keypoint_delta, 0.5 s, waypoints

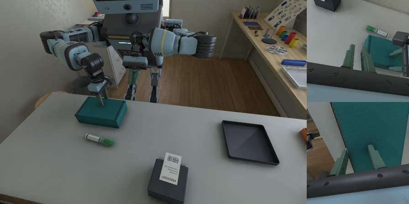R -275 520 536, -2 100 -9, -17 -9 -98, 47. L -107 412 541, -13 61 -78, -99 -1 15, 16. Base. Camera 1359, -2 71 70, 100 2 0

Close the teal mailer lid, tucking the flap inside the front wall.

R497513478506488539508511548 L500500500 B500500500
